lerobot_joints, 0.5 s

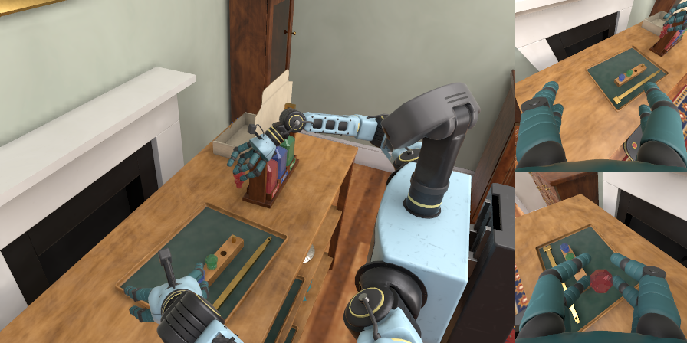R joints 62 70 -55 109 -79 47 -112, 580 -195 257, 51 64 -58, 78 -62 0, 25, tips 19 -21 131, 19 21 131, -19 22 131, -19 -22 131. L joints 52 115 -41 127 136 -41 58, 468 301 335, 61 -52 -59, -64 -77 2, 112, tips 19 66 131, 19 -66 131, -19 -66 131, -19 66 131. Torso joints 689. Base. Camera 133 666 937, 33 -75 -58, -91 -42 2
{"right_j1.pos": 62.2, "right_j2.pos": 70.2, "right_j3.pos": -55.2, "right_j4.pos": 108.9, "right_j5.pos": -78.6, "right_j6.pos": 47.5, "right_j7.pos": -112.0, "right_grip.pos": 23, "right_thumb_x.pos": 18.6, "right_thumb_y.pos": -20.8, "right_thumb_z.pos": 131.4, "right_index_x.pos": 18.6, "right_index_y.pos": 20.8, "right_index_z.pos": 130.9, "right_middle_x.pos": -18.6, "right_middle_y.pos": 22.5, "right_middle_z.pos": 131.3, "right_ring_x.pos": -18.6, "right_ring_y.pos": -22.4, "right_ring_z.pos": 131.4, "left_j1.pos": 51.7, "left_j2.pos": 114.7, "left_j3.pos": -40.9, "left_j4.pos": 127.4, "left_j5.pos": 135.7, "left_j6.pos": -41.1, "left_j7.pos": 58.0, "left_grip.pos": 100, "left_thumb_x.pos": 18.6, "left_thumb_y.pos": 66.1, "left_thumb_z.pos": 131.0, "left_index_x.pos": 18.6, "left_index_y.pos": -66.1, "left_index_z.pos": 131.0, "left_middle_x.pos": -18.6, "left_middle_y.pos": -66.1, "left_middle_z.pos": 131.0, "left_ring_x.pos": -18.6, "left_ring_y.pos": 66.1, "left_ring_z.pos": 131.0, "t1.pos": 688.7, "forward.pos": 0.0, "left.pos": 0.0, "turn_left.pos": 0.0}

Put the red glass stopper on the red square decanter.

{"right_j1.pos": 67.9, "right_j2.pos": 81.2, "right_j3.pos": -48.6, "right_j4.pos": 105.1, "right_j5.pos": -72.6, "right_j6.pos": 55.5, "right_j7.pos": -108.7, "right_grip.pos": 23, "right_thumb_x.pos": 18.6, "right_thumb_y.pos": -21.0, "right_thumb_z.pos": 131.5, "right_index_x.pos": 18.6, "right_index_y.pos": 20.5, "right_index_z.pos": 131.0, "right_middle_x.pos": -18.6, "right_middle_y.pos": 10.4, "right_middle_z.pos": 128.3, "right_ring_x.pos": -18.6, "right_ring_y.pos": -11.4, "right_ring_z.pos": 128.4, "left_j1.pos": 51.6, "left_j2.pos": 114.7, "left_j3.pos": -40.8, "left_j4.pos": 127.4, "left_j5.pos": 135.7, "left_j6.pos": -41.2, "left_j7.pos": 58.0, "left_grip.pos": 100, "left_thumb_x.pos": 18.6, "left_thumb_y.pos": 66.1, "left_thumb_z.pos": 131.0, "left_index_x.pos": 18.6, "left_index_y.pos": -66.1, "left_index_z.pos": 131.0, "left_middle_x.pos": -18.6, "left_middle_y.pos": -66.1, "left_middle_z.pos": 131.0, "left_ring_x.pos": -18.6, "left_ring_y.pos": 66.1, "left_ring_z.pos": 131.0, "t1.pos": 688.4, "forward.pos": 0.0, "left.pos": 0.0, "turn_left.pos": 0.0}
